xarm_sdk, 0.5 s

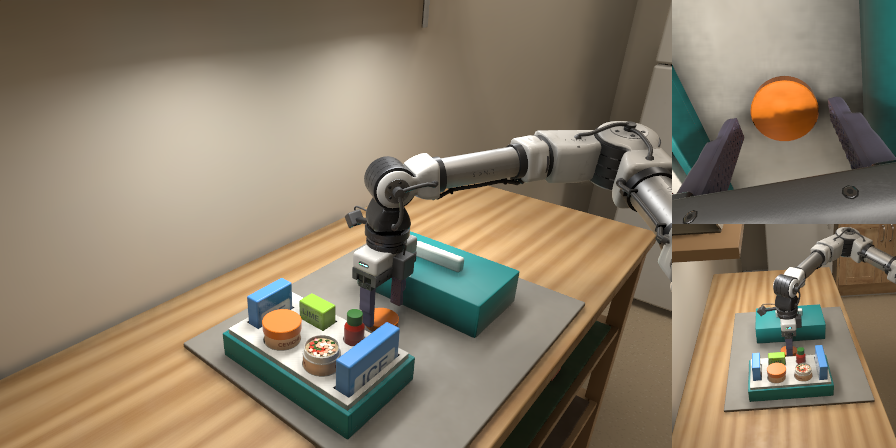R 703 33 903, 0 0 -100, 8 -100 0, 71. Base. Camera 229 606 1413, 64 -63 -43, -69 -72 1
arm.set_servo_cartesian([702.8, 32.8, 903.1, 180.0, -0.1, 4.8])
arm.set_gripper_position(547)
base.move(0.0, 0.0, 0.0)

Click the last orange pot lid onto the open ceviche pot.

arm.set_servo_cartesian([703.0, 32.7, 885.3, 180.0, -0.1, 4.8])
base.move(0.0, -0.1, 0.0)
